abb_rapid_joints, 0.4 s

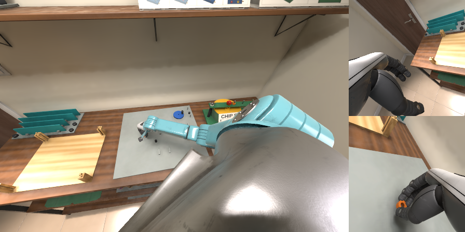R joints 19 24 -30 80 10 -53 33, 507 -251 49, 0 1 -100, 100 -6 0, 11, tips 15 32 124, 24 59 126, 6 58 125. L joints 47 71 -14 122 65 -102 45, 412 401 463, 0 0 -100, -97 -26 0, 60, tips 15 -9 125, 23 -84 126, 7 -85 126. Torso joints 497. Base. Head -49 48. Camera 74 -59 703, 45 -51 -74, -75 -66 0
T_ROB_R: MoveAbsJ [19.4,24.1,-29.6,80.2,10.5,-52.9,32.9], vmax, fine, tool0;
T_ROB_R: g_MoveTo 11.4;
T_ROB_R: Set_thumb [15.3,32.2,124.3];
T_ROB_R: Set_index [24.2,59.2,125.8];
T_ROB_R: Set_middle [5.7,58.0,124.6];
T_ROB_L: MoveAbsJ [47.3,70.9,-13.9,121.6,64.7,-101.8,45.2], vmax, fine, tool0;
T_ROB_L: g_MoveTo 60.1;
T_ROB_L: Set_thumb [15.1,-9.1,124.5];
T_ROB_L: Set_index [23.4,-83.8,125.5];
T_ROB_L: Set_middle [6.5,-84.6,125.6];
Set_torso [497.4];
Set_base [0.0,0.0,0.0];
Set_head [-48.6,47.6];

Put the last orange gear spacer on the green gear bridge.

T_ROB_R: MoveAbsJ [9.6,35.0,-21.5,96.1,12.3,-61.1,40.7], vmax, fine, tool0;
T_ROB_R: g_MoveTo 0.3;
T_ROB_R: Set_thumb [16.5,45.6,120.3];
T_ROB_R: Set_index [22.7,52.1,123.4];
T_ROB_R: Set_middle [5.5,53.4,122.6];
T_ROB_L: MoveAbsJ [47.2,71.0,-13.9,121.5,64.7,-101.7,45.2], vmax, fine, tool0;
T_ROB_L: g_MoveTo 60.2;
T_ROB_L: Set_thumb [15.2,-9.1,124.5];
T_ROB_L: Set_index [23.4,-83.5,125.5];
T_ROB_L: Set_middle [6.6,-84.8,125.6];
Set_base [-0.1,0.0,0.0];
